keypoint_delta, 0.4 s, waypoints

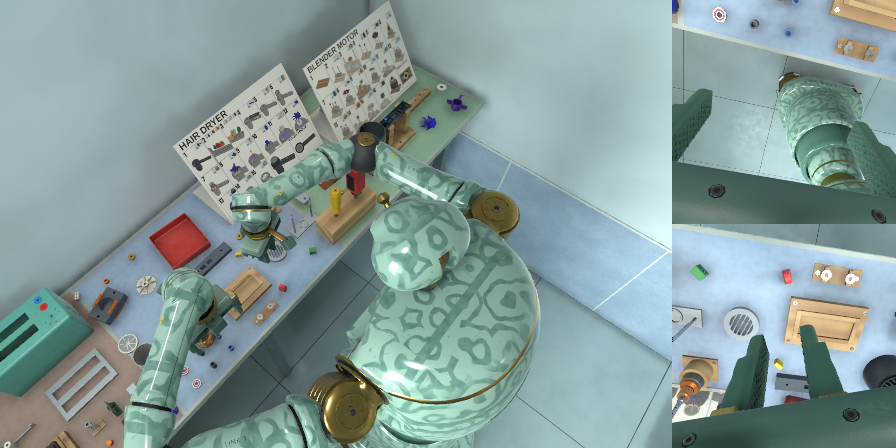R -205 1015 514, 0 100 1, -34 1 -94, 27. L -295 978 312, 0 100 0, 65 0 76, 110. Base. Camera 2029, -3 86 50, 100 4 0

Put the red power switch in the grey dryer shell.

R502662491498500499500500499 L500500500 B500500500
